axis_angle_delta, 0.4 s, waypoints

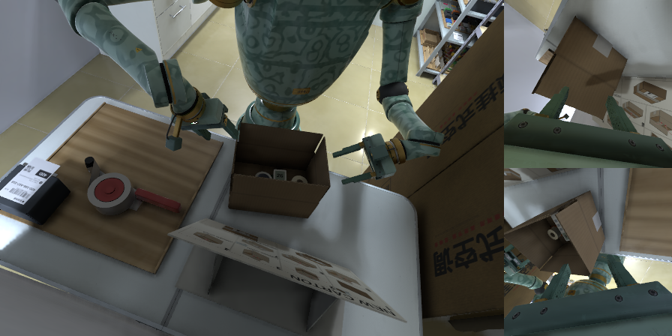R 336 -293 224, -11 51 -85, -42 -80 -43, 67. L 440 27 157, -9 -87 -48, 98 2 -22, 69. Base. Camera 764 -374 723, -52 22 -82, 23 97 12

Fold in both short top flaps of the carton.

right position: -0.2 -1.1 -1.2; rotation: 0.56 0.51 -0.65 37.2; gripper: 7.3
left position: -2.2 -1.2 4.9; rotation: 0.67 0.33 0.66 31.6; gripper: 8.7
base: 0.0 0.0 0.0
